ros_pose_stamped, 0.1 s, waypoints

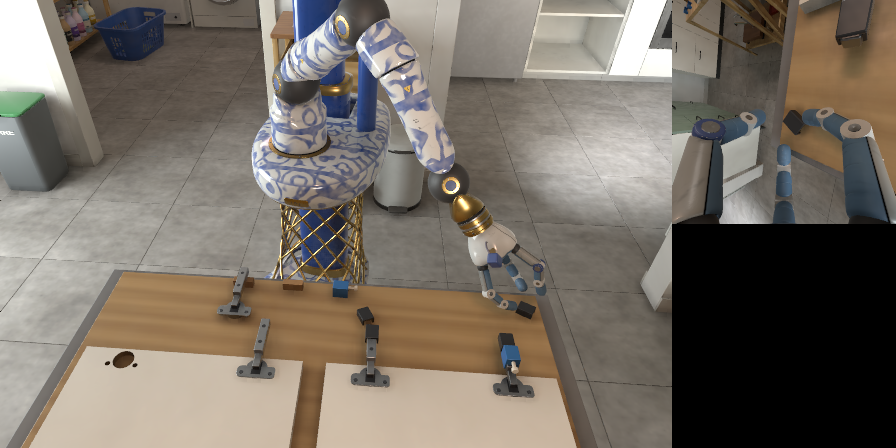R 438 543 858, 26 66 -71, -25 -66 -71, 49, tips 0 -32 147, 28 16 146, -28 16 146. Base. Camera 1161 354 1549, -76 -18 -62, -23 97 0
pose: {position: {x: 0.4378, y: 0.5425, z: 0.8575}, orientation: {x: -0.908, y: 0.168, z: -0.072, w: 0.376}}
gripper: {position: 0.0489}
thumb: {thumb_x: 0.0000, thumb_y: -0.0323, thumb_z: 0.1467}
index: {index_x: 0.0280, index_y: 0.0161, index_z: 0.1464}
middle: {middle_x: -0.0284, middle_y: 0.0163, middle_z: 0.1463}
base: {forward: 0.0000, left: 0.0000, turn_left: 0.000}

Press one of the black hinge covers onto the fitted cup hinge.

pose: {position: {x: 0.4394, y: 0.5497, z: 0.8441}, orientation: {x: -0.909, y: 0.172, z: -0.073, w: 0.374}}
gripper: {position: 0.0396}
thumb: {thumb_x: 0.0000, thumb_y: -0.0275, thumb_z: 0.1467}
index: {index_x: 0.0241, index_y: 0.0142, index_z: 0.1464}
middle: {middle_x: -0.0245, middle_y: 0.0143, middle_z: 0.1463}
base: {forward: 0.0005, left: 0.0005, turn_left: 0.000}
